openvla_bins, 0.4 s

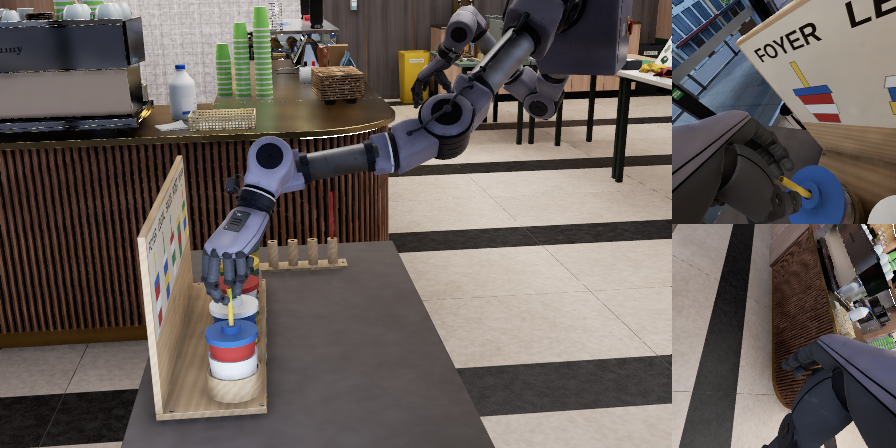R 280 -340 2179, 25 84 48, -86 -3 51, 96, tips 15 -12 123, 26 105 124, 5 106 125, -16 106 122, -40 102 103. L -174 110 1267, 2 95 30, 57 -26 78, 22, tips 15 -28 125, 22 -65 126, 5 -65 125, -11 -40 66, -27 -37 60. Base. Camera 670, -2 -95 -30

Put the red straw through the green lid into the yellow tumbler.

128 128 128 128 128 128 255 128 128 128 128 128 128 128 128 128 128 128 128 128 128 128 128 114 125 128 128 128 52 128 126 128 128 130 128 128 130 128 128 128 128 128 128 128 128 128 128
